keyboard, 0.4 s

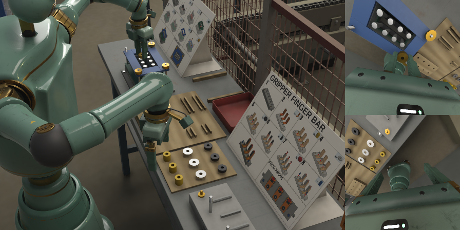R -56 822 907, -1 100 0, -26 -1 -97, 110. L -142 878 1541, 1 100 -2, 67 -2 -74, 27. Base. Camera 1041, -1 61 79, 100 2 0

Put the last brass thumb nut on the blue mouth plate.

L> a46 f2 w80 q25 x27
